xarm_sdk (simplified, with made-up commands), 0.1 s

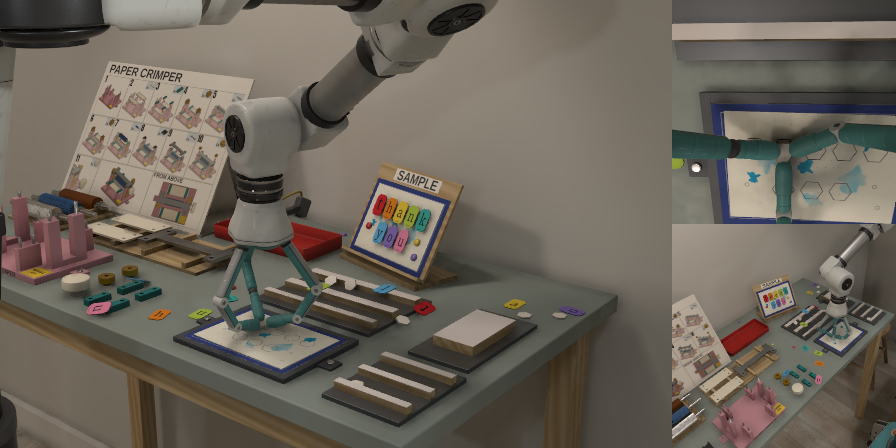R 444 23 -10, 2 4 -100, -45 -89 -4, 10, tips 0 -10 166, 11 6 167, -11 6 167. Base. Camera -344 -830 510, 71 64 -29, 67 -74 0
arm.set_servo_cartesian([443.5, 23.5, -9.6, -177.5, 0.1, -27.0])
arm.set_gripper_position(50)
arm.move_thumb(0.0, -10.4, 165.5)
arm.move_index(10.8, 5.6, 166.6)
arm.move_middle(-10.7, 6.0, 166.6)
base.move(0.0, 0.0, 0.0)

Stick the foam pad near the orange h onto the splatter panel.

arm.set_servo_cartesian([443.9, 23.3, -12.5, -177.4, 0.1, -27.0])
arm.set_gripper_position(0)
arm.move_thumb(0.0, -4.0, 162.0)
arm.move_index(2.6, 0.9, 161.8)
arm.move_middle(-2.6, 1.3, 161.8)
